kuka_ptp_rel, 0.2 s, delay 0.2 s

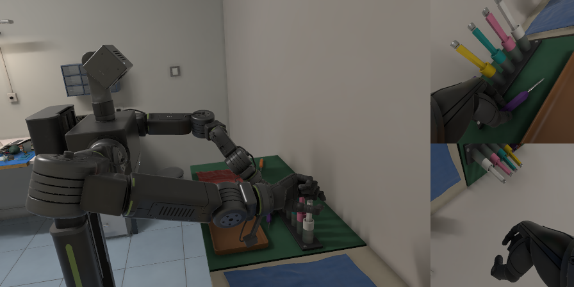R joints 8 108 -24 111 -52 -22 68, 560 -483 242, 84 -54 -4, 54 84 2, 13, tips 14 22 91, 14 57 92, 6 37 63, -8 34 55, -18 33 50. L joints 88 0 -103 78 53 -63 75, 550 -137 14, 0 0 -100, -96 30 0, 4, tips 13 -27 105, 13 -51 106, 5 -37 55, -8 -34 50, -18 -33 46. Torso joints 664. Base. Camera 288 -980 564, 11 94 -32, 99 -14 -7

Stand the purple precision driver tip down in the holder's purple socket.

R: PTP_REL {A1 -0.07, A2 0.06, A3 0.06, A4 0.05, A5 0.10, A6 -0.05, A7 -0.07}
R: GRIP(12.5)
L: PTP_REL {A1 0.16, A2 2.97, A3 -0.04, A4 3.01, A5 -0.55, A6 0.05, A7 0.15}
L: GRIP(0.0)
